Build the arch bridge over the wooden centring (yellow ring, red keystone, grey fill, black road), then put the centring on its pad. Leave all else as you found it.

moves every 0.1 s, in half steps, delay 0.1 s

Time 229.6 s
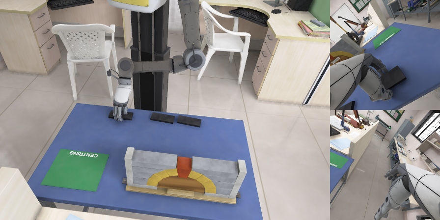C542 R340577497500600500460500408104t509490633i525612635m507613635r489613631e324523604 L455697465500600500511500599049t513483634i526416636m507419635r489456572e544644512

Lt500497500i500500499r500500499
Lt500492498i500500499m500503498r500500497
Lt501488498i499502499m500505498r500500497
Lt501488498i499504500r500500497
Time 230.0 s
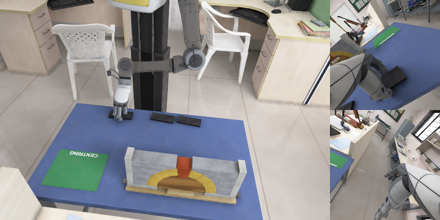C542 R340577497500600500460500408104t509490633i525612635m507613635r489613631e324523604 L455697465500600500511500599045t513481634i526419635m507420635r489456570e544644512

L504504500t501487498i499506500m500507499r500500497
Lt501487498r500500497
Lt501487498r500500497
Lt501487498i500505499r500499497
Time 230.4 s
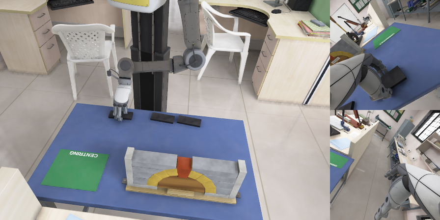C542 R339577497500600500460500408104t509490633i525612635m507613635r489613631e324523604 L455697465500600500511500599043t514480634i525420635m507421635r489456566e544644512

Lt500487498r500499497
L504494503t500487498r500499497
L504480503t500487498
L503454501t500487498r500499498
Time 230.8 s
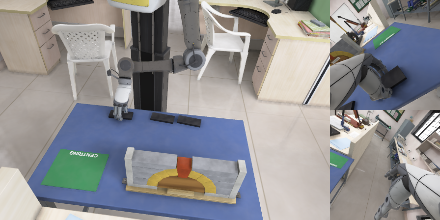C542 R339577497500600500460500408104t509490633i525612635m507613635r489613631e324523604 L455697465500600500511500599043t514480634i526420635m507421635r489455562e544644512

L503430498t500487498m499507498e499496487
L509412483t500487498r500498499e501492472
L516406464t500487498e502490462
L527416442t500487498e508484452
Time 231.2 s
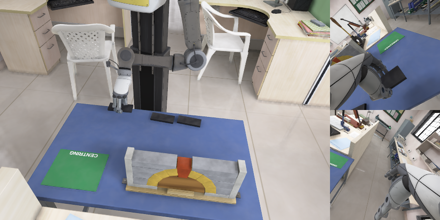C542 R340577497500600500460500408104t509490633i525612635m507613635r489613631e324523604 L456684463500600500510500599043t514480634i526420635m506421635r489454560e544643510

L537428422t500487498
L543440412499502498500t500487498
L545448409t500487498
L544454407t500487498
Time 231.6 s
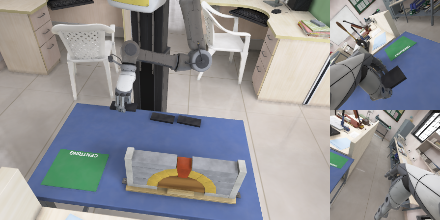C542 R340577497500600500460500408104t509490633i525612635m507613635r489613631e324523604 L464667445500600500512500599043t514480634i526420635m506421635r489453560e548639499

L544456407498500501500t500487498e527464442
L545460404t500487498e530460442
L547462403t500487498m500507498
L547464403t500487498
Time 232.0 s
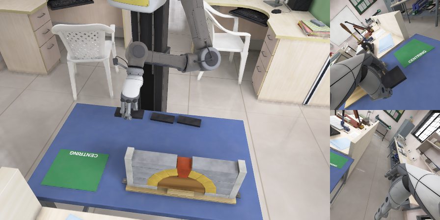C542 R340577497500600500460500408104t509490633i525612635m507613635r489613631e324522604 L473659425500600500512500599043t514480634i526420635m506421635r489453560e554632487

L545464404497502499500t500487498
L547466403t500487498
L548468405t500487498
L547470403t500487498e514456456
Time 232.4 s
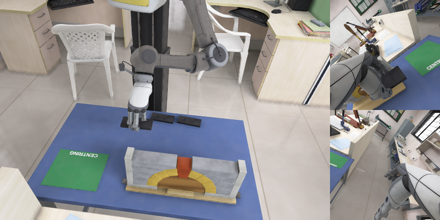C542 R340577497500600500460500408104t509490633i525612635m507613635r489613631e324522604 L483652403501600499513501599043t514480634i526420635m507421635r489453560e558623477

L547472403t499487498
L549476402t499487498
L546484406497500502500t499487498
L536500421t499487498
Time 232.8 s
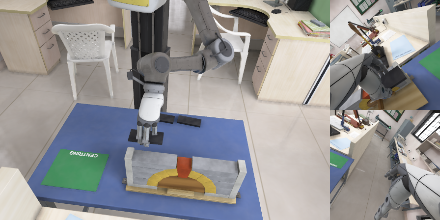C542 R340577497500600500460500408104t509490633i525612635m507613635r489613631e324522604 L492647382500600499513501599043t514480634i526420635m507421635r489453560e560614468

L527516442497502499500t499487498
L514524467t499487498
L502522492t499487498
L497514504t499487498
